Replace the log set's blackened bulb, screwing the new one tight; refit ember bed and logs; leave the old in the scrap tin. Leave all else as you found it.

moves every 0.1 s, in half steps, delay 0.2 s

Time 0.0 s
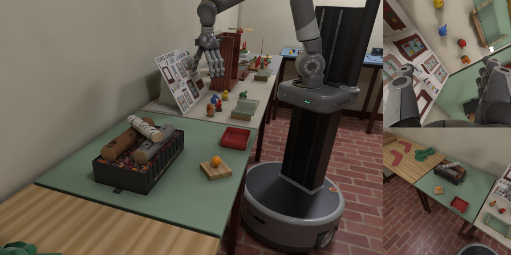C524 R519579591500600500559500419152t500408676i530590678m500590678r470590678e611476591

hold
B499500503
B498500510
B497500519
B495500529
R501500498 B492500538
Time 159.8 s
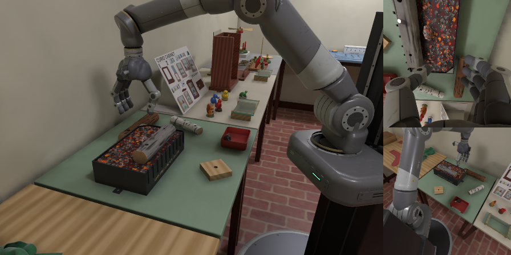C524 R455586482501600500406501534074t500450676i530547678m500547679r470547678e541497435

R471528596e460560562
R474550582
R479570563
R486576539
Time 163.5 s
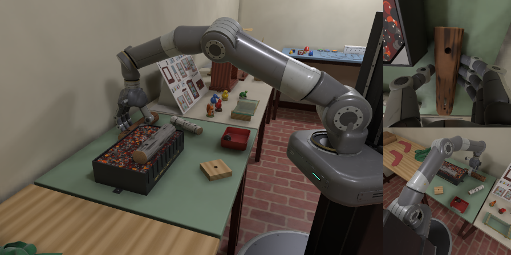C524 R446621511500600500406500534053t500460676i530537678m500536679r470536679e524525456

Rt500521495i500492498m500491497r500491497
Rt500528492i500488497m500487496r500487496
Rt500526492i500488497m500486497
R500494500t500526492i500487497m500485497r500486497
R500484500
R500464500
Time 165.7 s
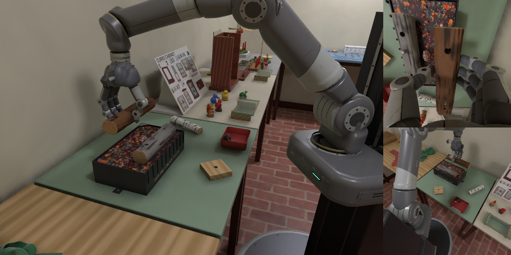C524 R449587461500600500406500534050t500462676i530535678m500535678r470535678e540499427

R501530485
R501516496
hold
R499500502
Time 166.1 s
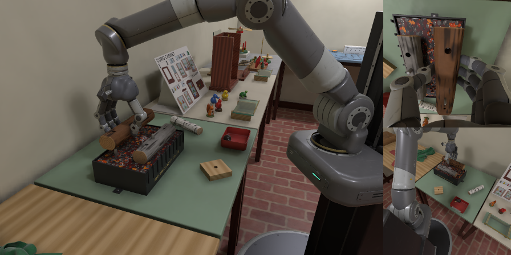C524 R449594451500600500406500534050t500462676i530535678m500535678r470535678e540499422

hold
hold
hold
R500504500
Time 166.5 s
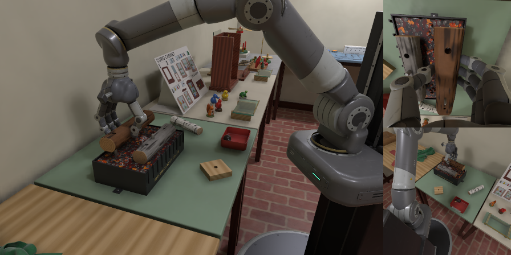C524 R449595451500600500406500534050t500462676i530535678m500535678r470535678e540499422

R500510500
R500514500
R500516500
R501518498
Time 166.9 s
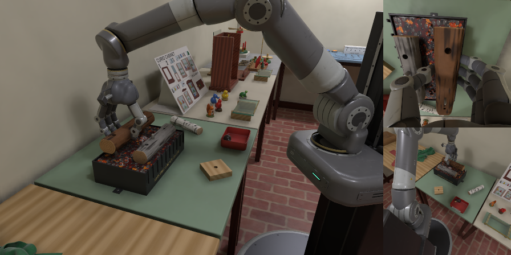C524 R449597451500600500406500534050t500462676i530535678m500535678r470535678e539500422

R501518498
R500514500
R500512500
hold
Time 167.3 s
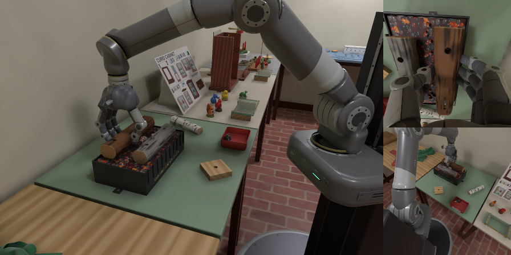C524 R449601451500600500406500534050t500462676i530535678m500535678r470535678e538501422

R502502501
hold
R500498500
hold
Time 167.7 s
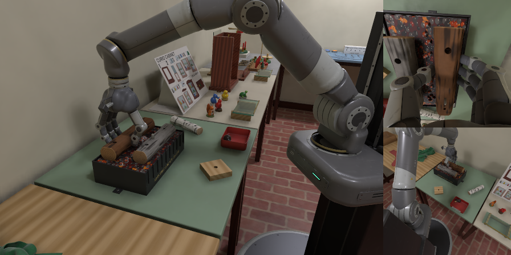C524 R449603451500600500406500534050t500462676i530535678m500535678r470535678e538501422

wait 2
Rt500513497i500493499m500492499r500493499
Rt500501500i500499500m500499500r500499500
R500496500t500498500i500501500m500501500r500501500
Rt500497500i500503500m500503500r500503500
R502494501t500497500i500504500m500504500r500504500
R502492501t500494500i500507500m500508500r500508500
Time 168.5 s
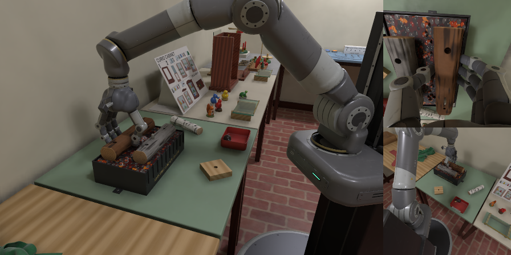C524 R449602451500600500406500534054t500459676i530536678m500536679r470536679e538501422

R500486500t500495500
R500474500t500497500
R504452506500496500500r500502500
R510434514500492500500
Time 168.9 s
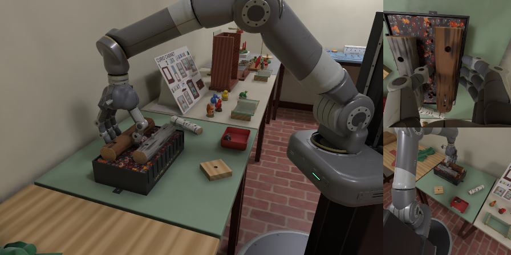C524 R449600451500600500406500534065t500454676i530543678m500543679r470543679e538501422

R527442544500482500500
R542462571498472499500
R552482585498466499500
R555494588500464500500
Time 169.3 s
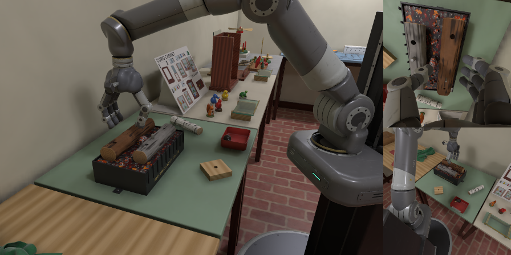C524 R453588458500600501403499524067t500454676i530543678m500544679r470544679e543496425

R555500588501462498500
R555500588501462498500
R554500590501464498500
R554498590500464500500
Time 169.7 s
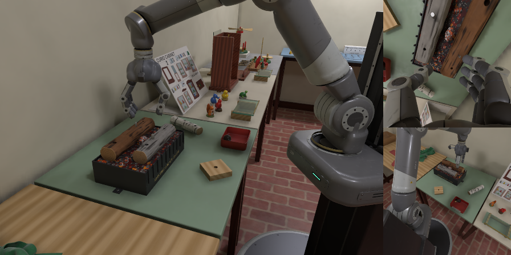C524 R465586478500600500400500495067t500454676i530543678m500544679r470544679e550490435

R555500588500462500500
R557502589501462498500
R554500590501464498500
R554502590500464500500e509500533
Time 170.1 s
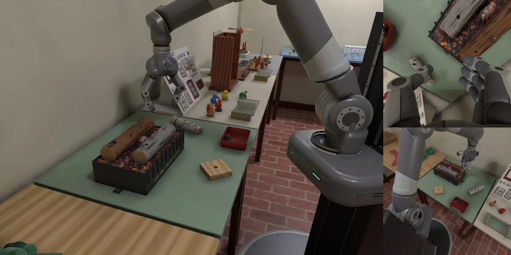C524 R478587498500600500406499467067t500454676i530543678m500544679r470544679e555487444

R555516588500464500500e506504536
R553532583501464498500
R544556571501470498500
R536574558502476501500
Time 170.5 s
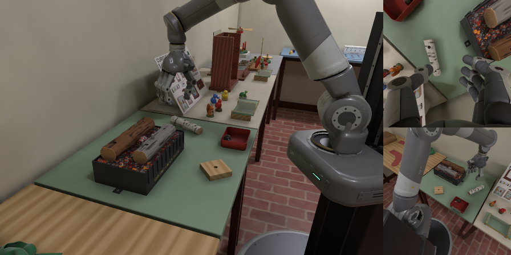C524 R490589517500600500419500442067t500454676i530543678m500544679r470544679e558487452

R523580536502484501500
R512574519502492501500
R502554505
R501532503
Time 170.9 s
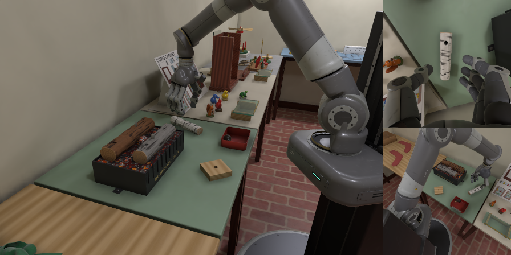C524 R497605528500600500429500429067t500454676i530543678m500544679r470544679e555491461

R502514501500500500500
hold
hold
hold
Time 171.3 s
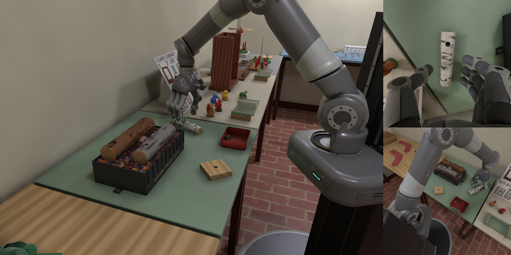C524 R497611529500600500430500429067t500454676i530543678m500544679r470544679e553494464

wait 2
R500506500t500505500i500495500m500494500r500495500
R500514500
R500528500t500502500i500499500m500498500r500498500
R500538500t500510498i500495499m500495499r500495499
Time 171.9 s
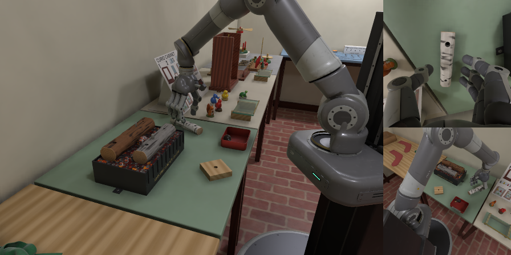C524 R497612529500600500430500429063t500456676i530542678m500542679r470542679e553494464

R500538500t500503499i500498499m500497499r500497499
R500534500t500508499i500495499m500494499r500495499
R500526500t500497501i500501500m500501500r500501500
R500516500t500497501r500501500
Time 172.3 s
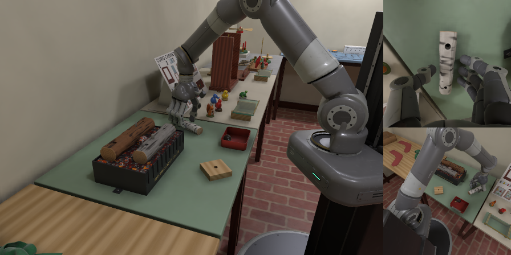C524 R497620529500600500430500429052t500462675i530538677m500537678r470538678e550497466

R500508500i500502501
hold
hold
hold
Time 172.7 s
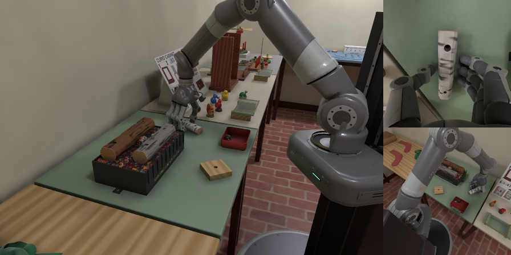C524 R497623529500600500430500429055t500460676i530539678m500538678r470538678e549498467

Rt500505500i500495500m500495500r500496500
hold
Rt500505500i500495500m500495500r500496500
Rt500505500i500495500m500495500r500496500
Rt500505500i500495500m500495500r500496500
Rt500505500i500495500m500495500r500496500
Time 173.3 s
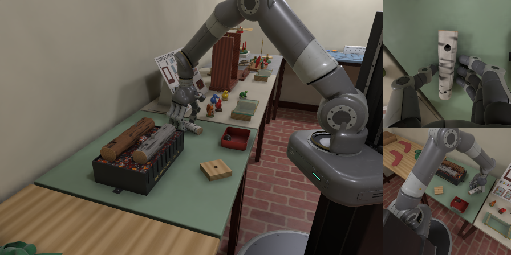C524 R497623529500600500430500429047t500464676i530534678m500534678r470535678e549498467

Rt500505500i500495500m500495500r500496500
Rt500505500i500495500m500495500r500496500
Rt500501500i500495500m500499500r500496500
Ri500500499r500496501
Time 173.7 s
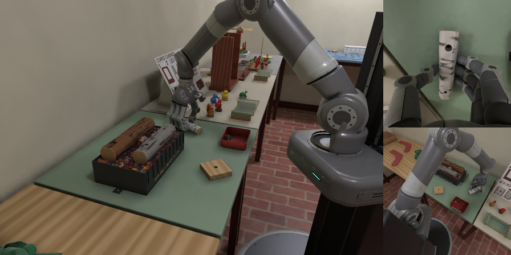C524 R497623529500600500430500429036t500469676i530529678m500529678r470530678e549498467

Rt500502499i500499499r500501500
Rt500508498i500496499m500496499r500499499
Rt500514496i500492498m500493498r500496498
Rt500517495i500490498m500491498r500492498
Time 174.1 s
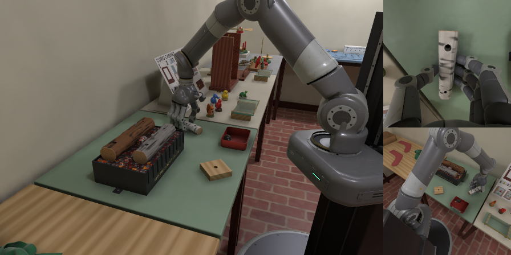C524 R497623529500600500430500429036t500469676i530528678m500528678r470528678e549498467

R500494500
R500484500m500491498
R500464500
R500440500
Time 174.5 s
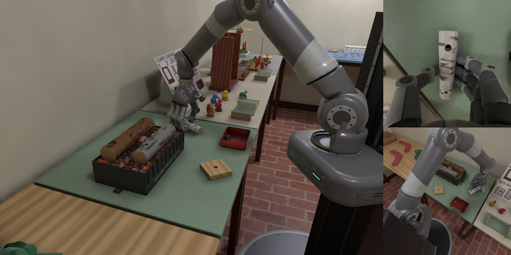C524 R497623529500600500430500429033t500471676i530527678m500527678r470528678e549498467

R499418497
R498404495
R494400487
R488400474500502500500e523472466
